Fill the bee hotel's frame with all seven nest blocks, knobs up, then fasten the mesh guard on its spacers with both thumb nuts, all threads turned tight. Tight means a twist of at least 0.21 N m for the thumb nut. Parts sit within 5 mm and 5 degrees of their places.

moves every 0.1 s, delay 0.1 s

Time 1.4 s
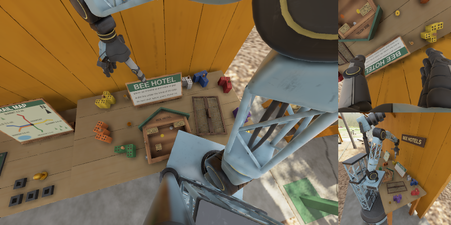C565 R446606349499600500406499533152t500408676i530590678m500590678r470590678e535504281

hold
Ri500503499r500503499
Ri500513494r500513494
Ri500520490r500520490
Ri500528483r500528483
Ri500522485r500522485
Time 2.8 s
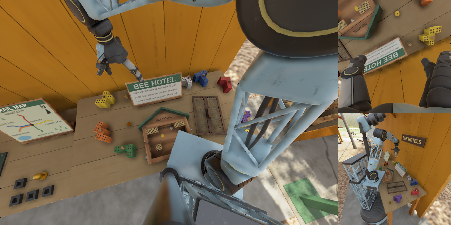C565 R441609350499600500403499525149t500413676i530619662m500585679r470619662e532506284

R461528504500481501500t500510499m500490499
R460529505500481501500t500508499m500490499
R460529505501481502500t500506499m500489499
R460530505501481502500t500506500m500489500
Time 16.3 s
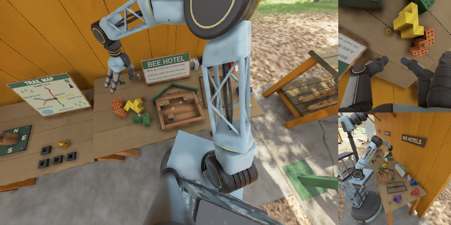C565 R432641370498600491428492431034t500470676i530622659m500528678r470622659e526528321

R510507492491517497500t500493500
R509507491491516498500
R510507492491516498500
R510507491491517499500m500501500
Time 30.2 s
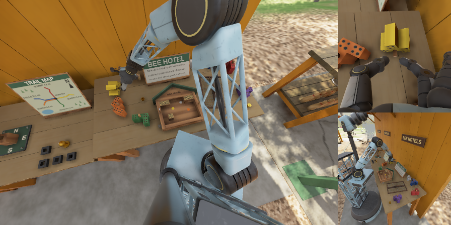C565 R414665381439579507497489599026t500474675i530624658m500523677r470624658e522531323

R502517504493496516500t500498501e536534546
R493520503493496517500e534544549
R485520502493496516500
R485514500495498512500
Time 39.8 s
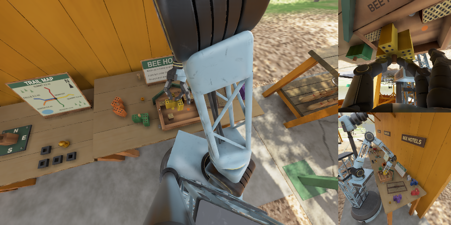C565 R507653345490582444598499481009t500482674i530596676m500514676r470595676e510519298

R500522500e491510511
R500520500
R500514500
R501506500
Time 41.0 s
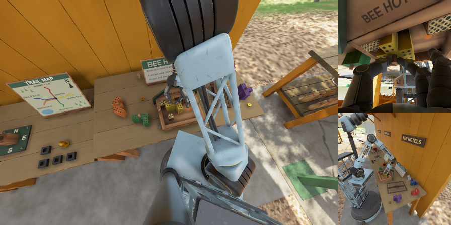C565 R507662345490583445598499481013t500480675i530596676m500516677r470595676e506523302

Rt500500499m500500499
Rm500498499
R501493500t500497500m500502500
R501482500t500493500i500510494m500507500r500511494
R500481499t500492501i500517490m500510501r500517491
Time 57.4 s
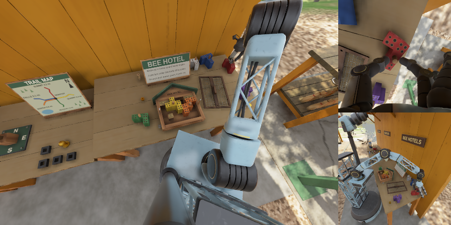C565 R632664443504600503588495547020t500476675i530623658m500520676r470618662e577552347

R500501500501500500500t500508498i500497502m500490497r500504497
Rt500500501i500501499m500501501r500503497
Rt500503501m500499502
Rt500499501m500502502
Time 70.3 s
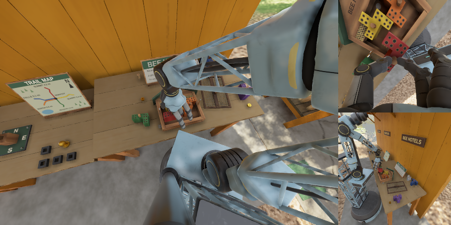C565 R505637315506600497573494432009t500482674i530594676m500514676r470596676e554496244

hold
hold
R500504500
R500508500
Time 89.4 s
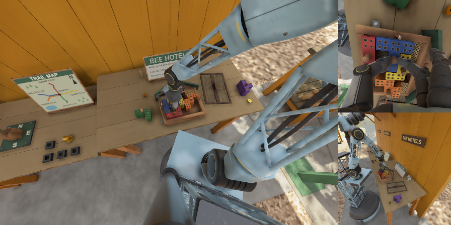C565 R503662341493600505465492593009t500481674i530597676m500514676r470594676e557503284

Rt500506498m500491497
Rt500499500m500500501
Rm500501500
Rt500499500
Rm500500499
R500498500t500499500
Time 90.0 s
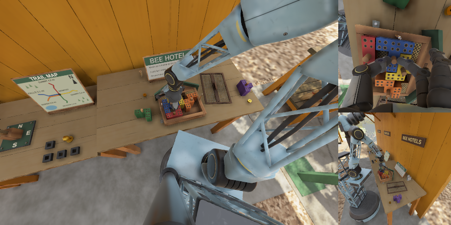C565 R503662341493600505465492593014t500479674i530597676m500516676r470594676e558503285

R500489500t500496500i500502499m500504500r500502499
R501480500t500493501i500514492m500508501r500515492
R501483499t500493501i500520487m500509501r500520489
Rt500496501i500520487m500506501r500517490
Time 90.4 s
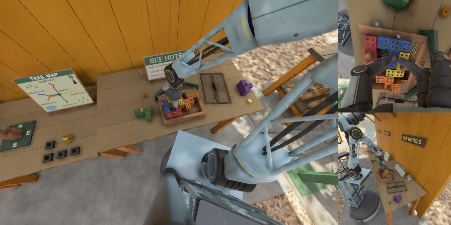C565 R503656341493600506465492593025t500474675i530608670m500522677r470606670e558501279

Ri500515489m500503501r500514490
Ri500509493r500512491
R501498502i500504496
R505491511500497500500i500503497r500505496
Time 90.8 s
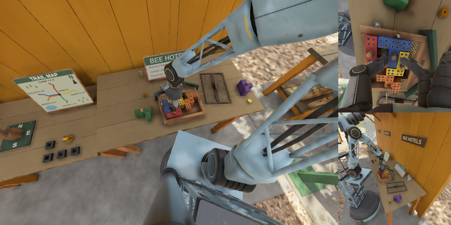C565 R503656342493600506464492593030t500472675i530622659m500525678r470623659e558501278

R510484522500494500500
R517482534499491500500r500501499
R521483544499489500500i500505496
R523486550499488500500
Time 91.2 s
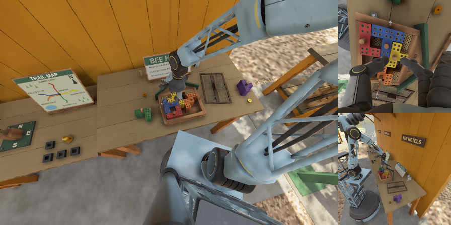C565 R509649355492600504453493588030t500472675i530622660m500525678r470624657e563502281

R523487550499488500500i500503497
R523489551499487500500
R524490551499487499500
R524490551499488499500
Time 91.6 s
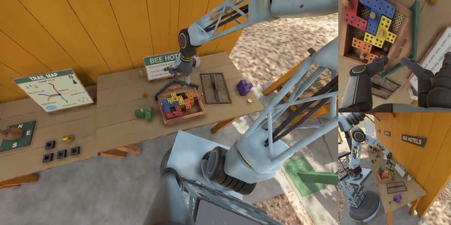C565 R518644374491600501439494579030t500472675i530625657m500525678r470624657e569505291

R523489550499488500500e522518532
R524489550500487500500e522520532
R524489550500487500500
R522489550500488499500
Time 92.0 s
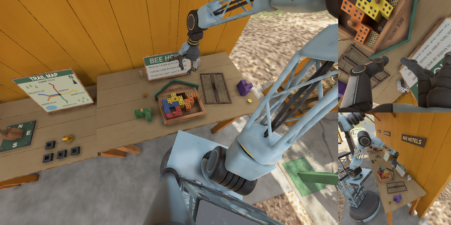C565 R528639395492600497425495566030t500472675i530625657m500525678r470624657e578513305

R522490551499488499500
R523490551499487499500
R524490551500487499500
R523489550500488499500
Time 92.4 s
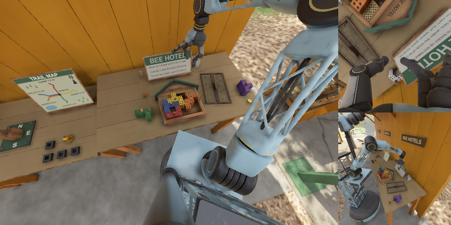C565 R539634420493600494413497548030t500472675i530625657m500525678r470624657e585527323

R522489550500488499500
R523491551499487499500
R523494551499487499500e500541537
R522503550500488499500e497545538
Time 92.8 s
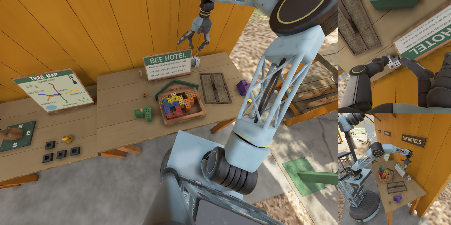C565 R549630441495599491405498531030t500472675i530625657m500525678r470624657e586543339

R522513548500488499500
R518528541500490499500
R514541533500492499500
R508550521501495499500
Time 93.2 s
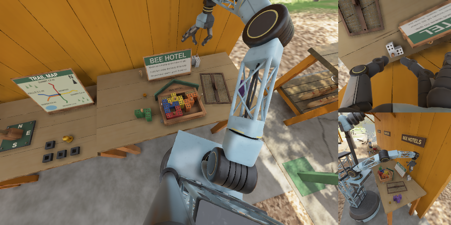C565 R557640459497599489401499516030t500472675i530625657m500525678r470624657e582564353

R504552511501497499500
R501547504
R499537501
R499521500
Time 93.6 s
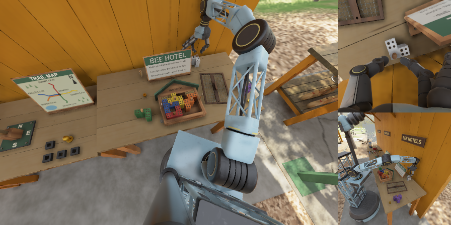C565 R558659462498599489401500514030t500472675i530625657m500525678r470624657e582572357

hold
R500500499501500500500
hold
hold
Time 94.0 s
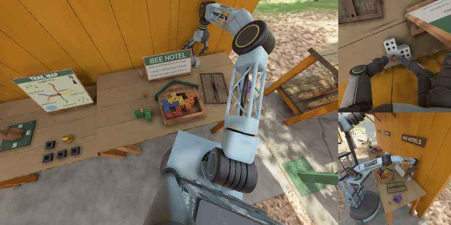C565 R558662462498599490401500514030t500472675i530625657m500525678r470624657e583573358

R501503500t500501500m500499500
R501506500t500504500m500496500
R501506500
R500504500t500504500m500496500
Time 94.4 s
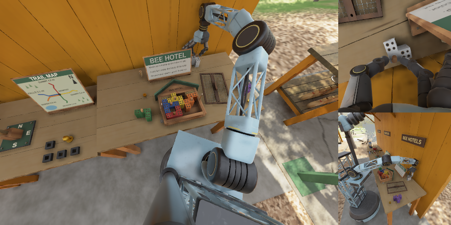C565 R558664462498599490401500514026t500474675i530625657m500523678r470624657e583573358

Ri500499501m500496499r500499500
Rt500508498i500494505m500487496r500496504
Rt500501500i500500501m500498500r500501499
Rt500503501i500501499m500498502
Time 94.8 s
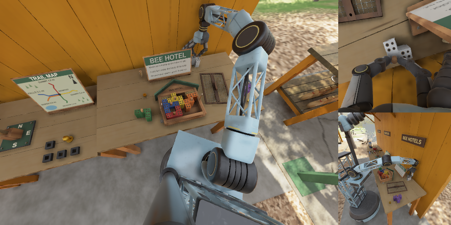C565 R558664462498599490401500514014t500479675i530622659m500516676r470623659e583573358

Rt500503499i500502499m500496499r500501499
Rt500515495i500495504m500479491r500494505
Rt500524489i500493506m500466481r500493506
Rt500524489i500492506m500465481r500492506
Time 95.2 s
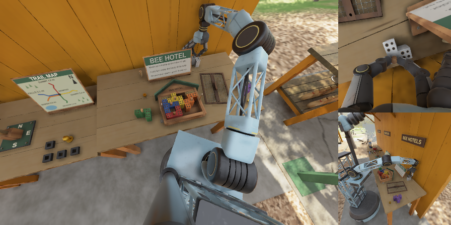C565 R558665462498599490401500514010t500481675i530620661m500514677r470620661e583573358

R501498500t500524489i500492506m500465481r500492506
R500491500i500492506r500492506
R500481499i500492505r500492505
R500473499i500492505r500492505
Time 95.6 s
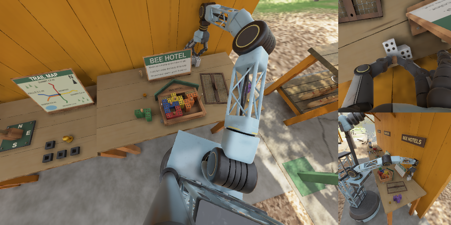C565 R558662462498599490401500514009t500482675i530612667m500515677r470612667e583573357

R501472500i500492505r500492505e500493497
R500482500i500492505r500492505
Ri500492505r500492505
hold
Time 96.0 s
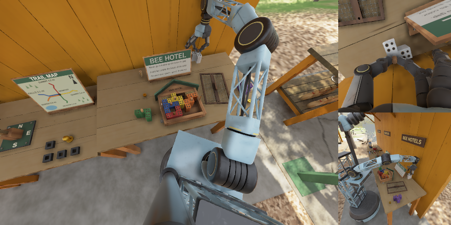C565 R559653462498600490401500514009t500482675i530601674m500515677r470601674e583570356

hold
R500485500
R500469500
R500454500i500501499
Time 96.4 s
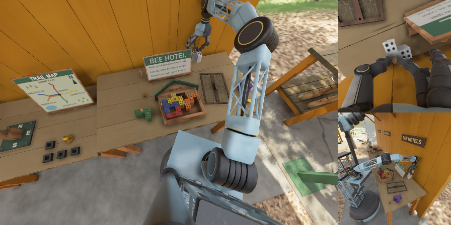C565 R558650462498600490401500514009t500482675i530598676m500515677r470598675e582569356

R501449500
R501446500
R499446497i500498500
R495450488
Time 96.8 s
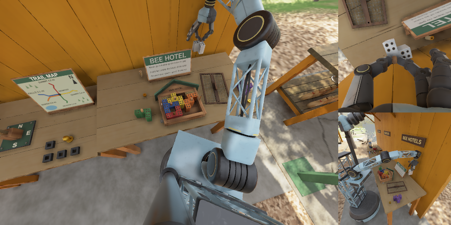C565 R558625462498600491401499514009t500482675i530598675m500515677r470598675e577563354

R492458478i500497501
R490476469e513465475
R488494465e519465472
R486507461499499501500e518466470
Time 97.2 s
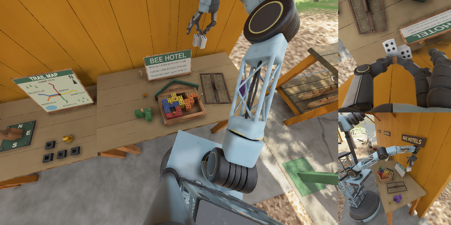C565 R555614452499600491401500514009t500482675i530595676m500515677r470598675e579552347

R484510456e515465467
R483513451499499501500e513466466
R483514450
R482515451
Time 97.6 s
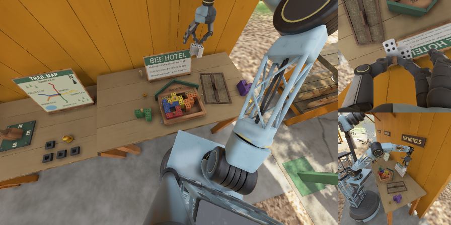C565 R547620430498599490401500512009t500482675i530595676m500515677r470598675e587533329

R482514451498500502500
R483514451
R483514451
R483514451499499501500
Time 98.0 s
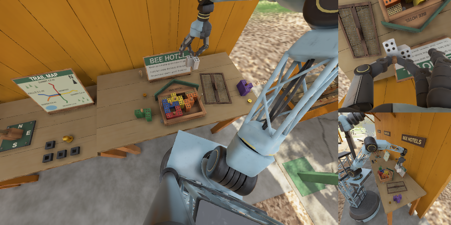C565 R540626409497599489401499512009t500482675i530595676m500515677r470598675e587523316

R482514451
R483515451
R482514451499500501500e496484475
R483514451
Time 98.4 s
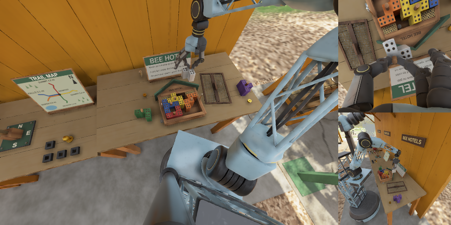C565 R533632391497599489401498512009t500482675i530595676m500515677r470598675e585516307

R483515451498499501500
R483515454
R487516464
R491513475499500501500
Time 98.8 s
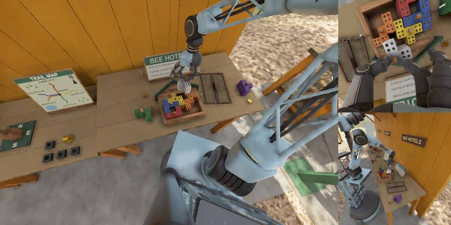C565 R526639371496599487401498511009t500482675i530595676m500515677r470598675e581510297

R496507488
hold
hold
hold
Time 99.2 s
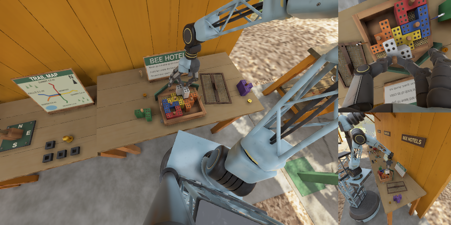C565 R525642366496599487401497511009t500482675i530595676m500515677r470598675e580509295

R500503500500500501500
R501507499500500502500
R502511499
R501514500
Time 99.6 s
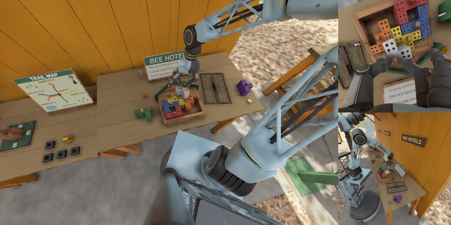C565 R525644366494599487401496511009t500482675i530595676m500515677r470598675e581509295

R500522500
R500529500
R500530500
R500527500
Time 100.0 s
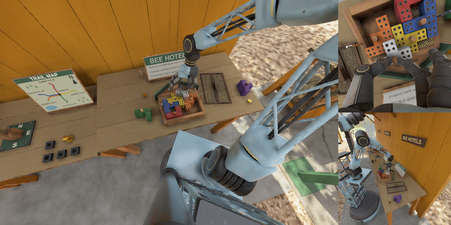C565 R525656366494599486401495511009t500482675i530595676m500515677r470598675e582514304

R500519499
R500512499
hold
hold
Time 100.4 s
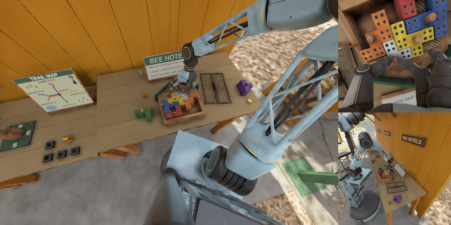C565 R525662366494599487401496511009t500483674i530595676m500515677r470598675e583516308

hold
Rt500517492m500472486
R500500500t500506498m500490497
Rt500499500m500500501
Rm500501500
hold
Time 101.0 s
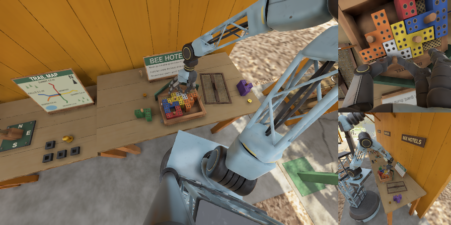C565 R525662366494599487401495511012t500481675i530595676m500516678r470598675e583516308

Rt500499500m500500499
R500498500
R500489500t500496500m500503499
R501480500t500492500i500514493m500508500r500513492
R501483500i500520489m500508500r500519487
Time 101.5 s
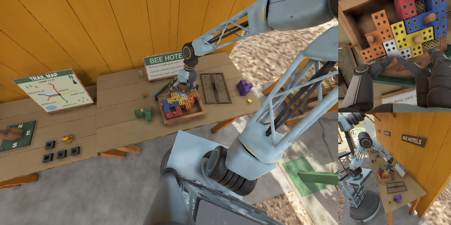C565 R525660366494599487401495511015t500479675i530595676m500518677r470598675e583515306

Rt500495501i500522486m500506501r500520487
Ri500515489m500502501r500515489
Ri500511491r500509493
R501499499r500504496
